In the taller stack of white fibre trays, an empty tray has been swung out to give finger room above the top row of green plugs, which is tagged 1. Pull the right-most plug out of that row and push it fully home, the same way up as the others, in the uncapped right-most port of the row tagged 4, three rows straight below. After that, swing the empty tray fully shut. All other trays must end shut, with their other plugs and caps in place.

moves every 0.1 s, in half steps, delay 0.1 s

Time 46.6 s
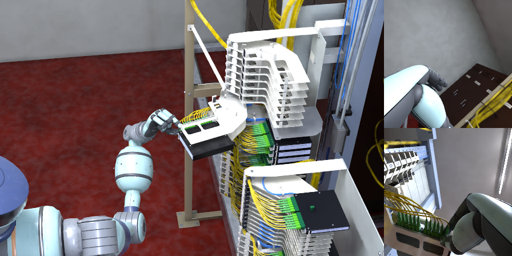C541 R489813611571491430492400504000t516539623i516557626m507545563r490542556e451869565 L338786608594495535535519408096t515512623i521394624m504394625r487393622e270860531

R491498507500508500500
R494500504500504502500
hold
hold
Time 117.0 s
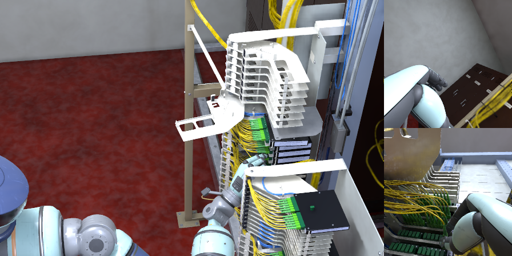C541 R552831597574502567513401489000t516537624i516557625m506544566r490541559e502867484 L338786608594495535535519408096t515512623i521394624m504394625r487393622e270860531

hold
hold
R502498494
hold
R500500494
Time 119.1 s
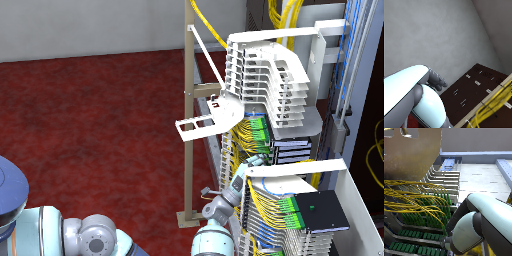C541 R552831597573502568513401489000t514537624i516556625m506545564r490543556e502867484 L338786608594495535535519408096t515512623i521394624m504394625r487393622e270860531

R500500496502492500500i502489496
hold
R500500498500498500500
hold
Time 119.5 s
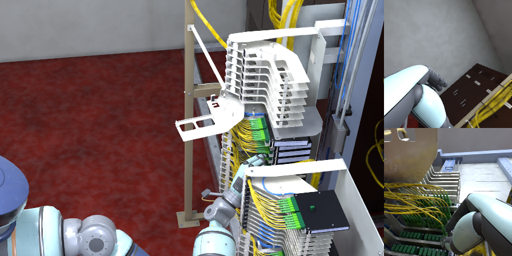C541 R552831597570502571513401489000t514538624i517556625m507545563r490543556e503865483 L338786608594495535535519408096t515512623i521394624m504394625r487393622e270860531

R500498498
hold
hold
R502498498506500504500
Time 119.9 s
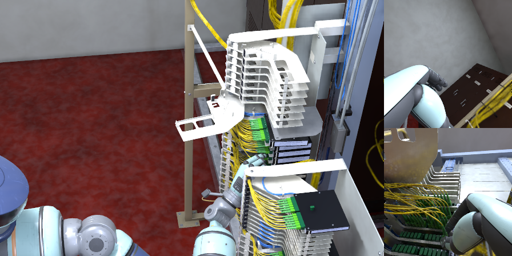C541 R552831597570502571513401489000t514538624i517556625m507545563r490543556e503865483 L338786608594495535535519408096t515512623i521394624m504394625r487393622e270860531

R502498498509500509500
Rt503511497
R500500498502500502500
hold
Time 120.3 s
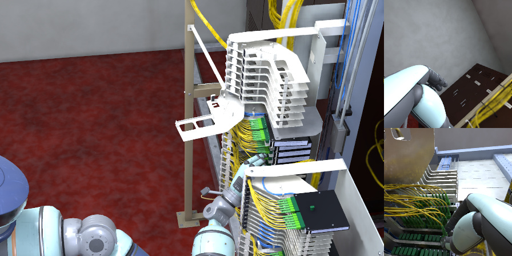C541 R552831598570501571517403485000t515537624i517556625m507545563r490543556e503867484 L338786608594495535535519408096t515512623i521394624m504394625r487393622e270860531

hold
hold
hold
R502500494
hold
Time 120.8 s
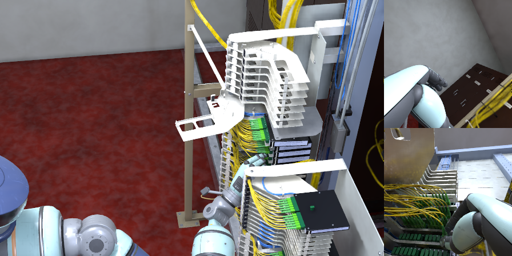C541 R552831598570501571517403485000t515537624i517556625m507545563r490543556e502867484 L338786608594495535535519408096t515512623i521394624m504394625r487393622e270860531

R500500494
hold
hold
hold
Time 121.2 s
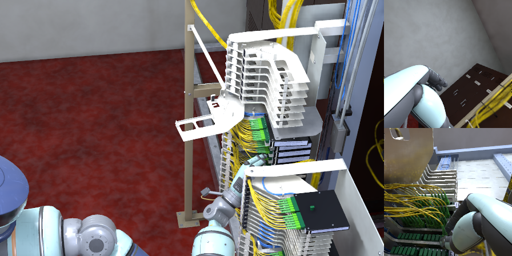C541 R552831597570501571517403485000t515537624i517556625m507545563r490543556e502867484 L338786608594495535535519408096t515512623i521394624m504394625r487393622e270860531

hold
R500498498
hold
hold
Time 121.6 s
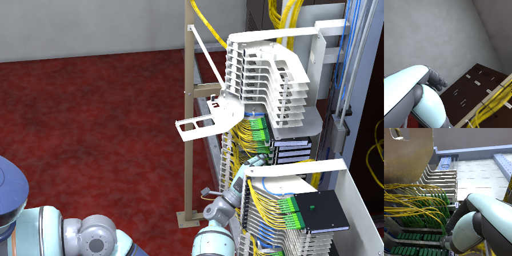C541 R552831597570501571517403485000t515537624i517556625m507545563r490543556e502867484 L338786608594495535535519408096t515512623i521394624m504394625r487393622e270860531

hold
R500500498
R500500500
hold
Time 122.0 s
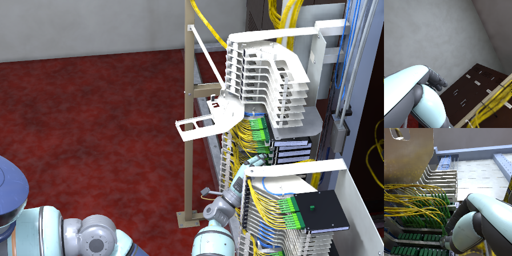C541 R552831598570501571517403485000t515537624i517556625m507545563r490543556e502867484 L338786608594495535535519408096t515512623i521394624m504394625r487393622e270860531

hold
hold
R502498496
R504498496
hold
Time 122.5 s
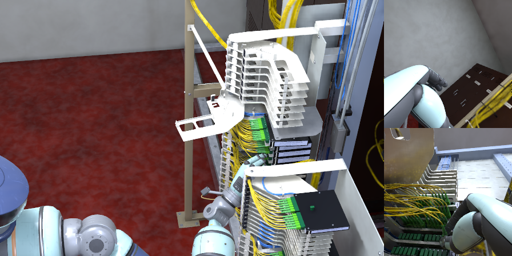C541 R553831598570501571517403485000t515537624i517556625m507545563r490543556e502867484 L338786608594495535535519408096t515512623i521394624m504394625r487393622e270860531

R502500496
R502500494
hold
hold
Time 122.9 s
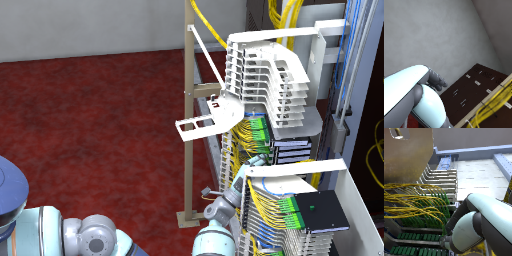C541 R553831597570501571517403485000t516537624i517556625m507545563r490543556e502867484 L338786608594495535535519408096t515512623i521394624m504394625r487393622e270860531

hold
hold
R502498496
hold
hold
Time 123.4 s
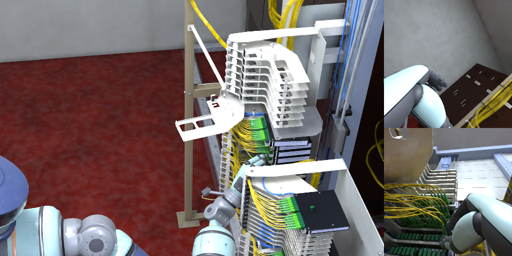C541 R553831597570501571517403485000t516537624i517556625m507545563r490543556e502867484 L338786608594495535535519408096t515512623i521394624m504394625r487393622e270860531

R502500496
R502500494
hold
Rt501515494i501486494
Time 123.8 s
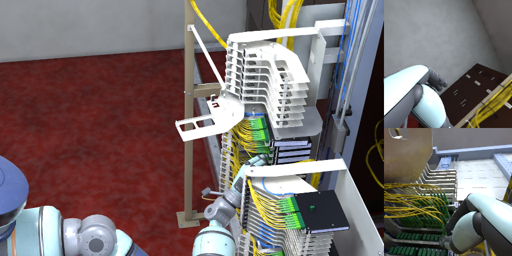C541 R553831597570501571517403485000t516537624i517556625m507545563r490543556e502867483 L338786608594495535535519408096t515512623i521394624m504394625r487393622e270860531

R502500494t502518493i502484493
Rt502520492i503481492
Rt502522490i504479490
Rt502525489i504476488
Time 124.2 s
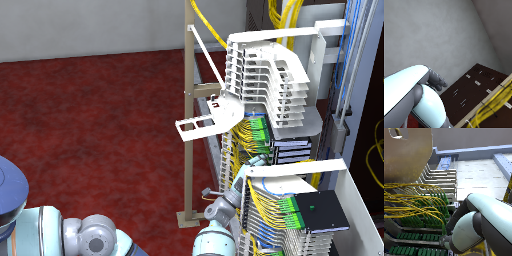C541 R553831597570501571517403485000t517538624i518556625m507545563r490543556e502867483 L338786608594495535535519408096t515512623i521394624m504394625r487393622e270860531

Rt502526488i503475487
Ri504475487
R500500494
hold
hold
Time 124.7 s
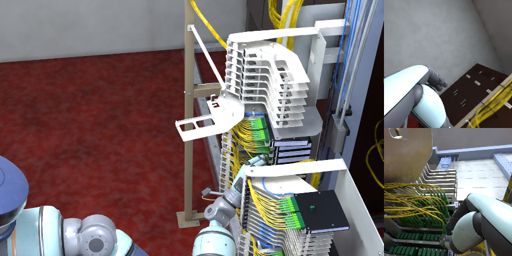C541 R553831597570501571517403485000t516538624i517556625m507545563r490543556e502867483 L338786608594495535535519408096t515512623i521394624m504394625r487393622e270860531

hold
R502498494t502524489i504477488
R504498496t502523490i504477489
R504498496t502522491i504478490
R504498496i503479490
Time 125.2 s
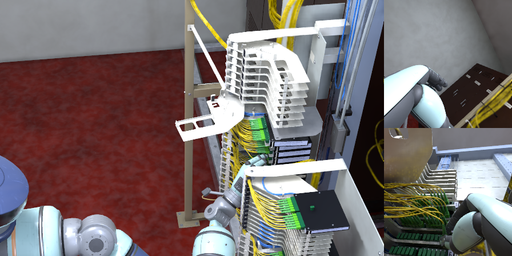C541 R553831597570501571517403485000t516538624i516556625m507545563r490543556e502867483 L338786608594495535535519408096t515512623i521394624m504394625r487393622e270860531

hold
Rt501521491
hold
hold
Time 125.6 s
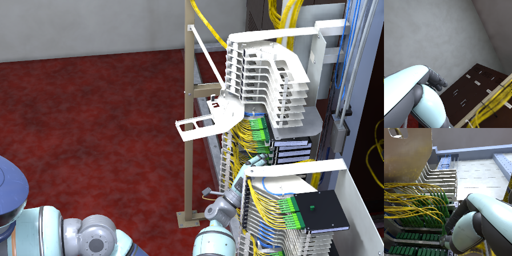C541 R553831597570501571517403485000t516538624i519556625m507545563r490543556e502867483 L338786608594495535535519408096t515512623i521394624m504394625r487393622e270860531

R502500496502500496500
R504500496502500494500
R504500496501500492500
R504500496501500492500
